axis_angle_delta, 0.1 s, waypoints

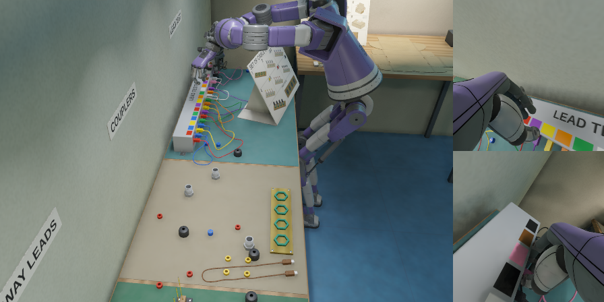R 581 -50 55, 0 -1 -100, 19 -98 1, 7, tips 12 35 124, 21 57 125, 5 56 125, -10 43 55. L 539 305 178, 1 0 -100, -49 -87 -1, 20, tips 15 -29 125, 24 -64 126, 6 -64 126, -10 -40 66. Base. Camera -21 1764 966, 23 -76 -60, -96 -29 -1

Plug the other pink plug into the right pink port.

right position: 0.4 0.1 0.0; rotation: 0.30 -0.22 0.93 0.8; gripper: 0.8; thumb: 0.0 -0.1 0.0; index: 0.0 0.1 0.0; middle: 0.0 0.1 0.0; ring: 0.0 0.0 0.0
left position: 0.2 0.0 -0.1; rotation: -0.15 -0.67 0.73 0.1; thumb: -0.1 0.0 -0.1; index: 0.0 0.0 0.0; middle: 0.0 -0.1 0.0; ring: 0.0 0.0 -0.1
base: 0.0 0.0 0.0
